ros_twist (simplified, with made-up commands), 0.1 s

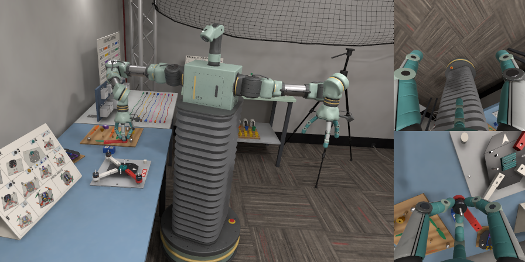R 289 -387 120, 7 6 -100, 85 -52 2, 23, tips 0 -18 146, 17 10 146, -17 10 146. L 204 578 304, 0 0 -100, 99 15 0, 142, tips 0 82 147, 71 -41 147, -71 -41 147. Base. Camera 1484 421 810, -87 -29 -41, -34 94 6

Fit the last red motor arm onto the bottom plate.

right_twist: {linear: {x: 0.031, y: 0.249, z: -0.033}, angular: {x: 0.04, y: -0.14, z: 1.04}}
right_gripper: {position: 0.007}
right_thumb: {thumb_x: 0.000, thumb_y: 0.000, thumb_z: 0.000}
right_index: {index_x: 0.000, index_y: 0.000, index_z: 0.000}
right_middle: {middle_x: 0.000, middle_y: 0.000, middle_z: 0.000}
left_twist: {linear: {x: 0.000, y: 0.000, z: 0.000}, angular: {x: 0.00, y: 0.00, z: 0.00}}
left_gripper: {position: 0.142}
left_thumb: {thumb_x: 0.000, thumb_y: 0.000, thumb_z: 0.000}
left_index: {index_x: 0.000, index_y: 0.000, index_z: 0.000}
left_middle: {middle_x: 0.000, middle_y: 0.000, middle_z: 0.000}
cmd_vel: {linear: {x: 0.000, y: 0.000}, angular: {z: 0.00}}
